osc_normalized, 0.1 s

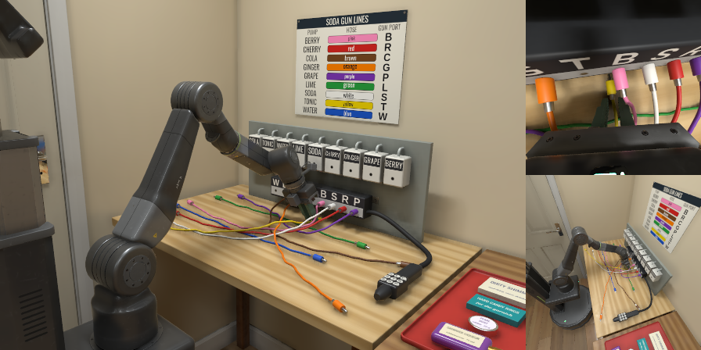R 704 -43 24, 37 -23 -90, -9 -97 21, 17. Base. Camera -368 -861 501, 70 68 -24, 70 -72 1

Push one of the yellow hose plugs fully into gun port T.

[0.000, 0.000, 0.000, 0.000, 0.000, 0.000, 1.00, 0.000, 0.000, 0.000]
